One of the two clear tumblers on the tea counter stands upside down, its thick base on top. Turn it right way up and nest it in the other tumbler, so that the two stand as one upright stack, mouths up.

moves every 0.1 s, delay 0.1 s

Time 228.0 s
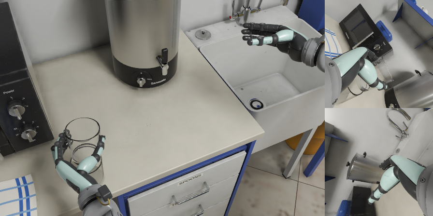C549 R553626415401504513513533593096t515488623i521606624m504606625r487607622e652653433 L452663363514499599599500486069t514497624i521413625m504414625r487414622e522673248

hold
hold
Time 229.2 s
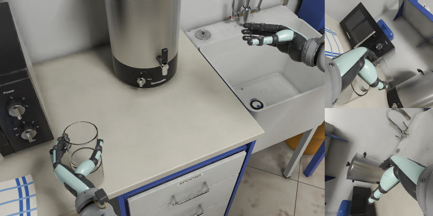C549 R553626415401504513513533593096t515488623i521606624m504606625r487607622e652653433 L451668363515501599599501485069t515497624i521413625m504414625r488415621e523677249

L506499501
L506498501
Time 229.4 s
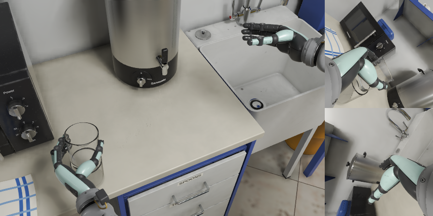C549 R553626415401504513513533593096t515488623i521606624m504606625r487607622e652653433 L451668364514501599599501486069t515497624i521413625m504414625r488415621e523677250

L506498499502500500500
L506498497503499500500
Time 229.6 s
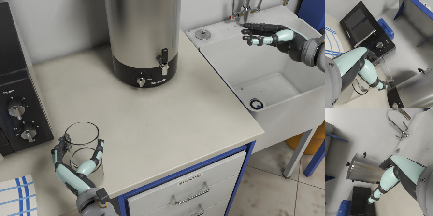C549 R553626415401504513513533593096t515488623i521606624m504606625r487607622e652653433 L451669364515500599599501485069t515497624i521413625m504414625r488415621e524679251

L506500497504499500500
L504498495506500500500
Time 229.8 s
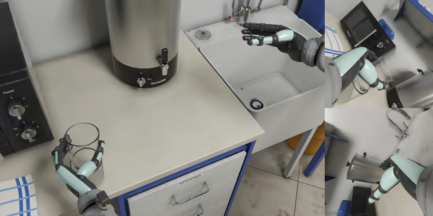C549 R553626415401504513513533593096t515488623i521606624m504606625r487607622e652653433 L451669364514497599599501486069t515497624i521413625m504414625r488415621e525682252

L504500494507500499500
L504499493508499499500
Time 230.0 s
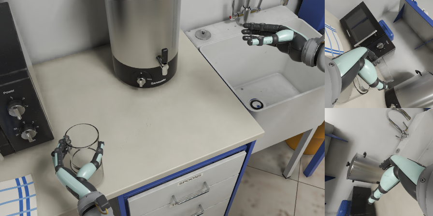C549 R553626415401504513513533593096t515488623i521606624m504606625r487607622e652653433 L451670363514491599599501486069t515497624i521413625m504414625r488415621e527687254

L503499493508499499500
L503500493508499499500
